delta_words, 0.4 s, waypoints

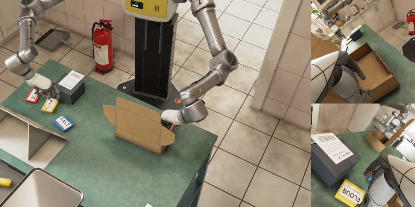R -441 1467 1301, 1 100 1, 97 0 -26, 54, tips 11 3 134, 16 99 135, 7 47 80, -11 44 71. L 125 1437 1109, -3 100 3, 90 4 -43, 14, tips 15 -29 134, 17 -71 135, 7 -47 81, -11 -44 71. Base. Camera 2362, 4 75 66, 100 -5 0

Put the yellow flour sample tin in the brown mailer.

R down 58 tipaway 0 open 1t500500500i500500500m500500500r500500500 L right 0 tipaway 0 open 1t500500500i500500500m500500500r500500500 B500500500
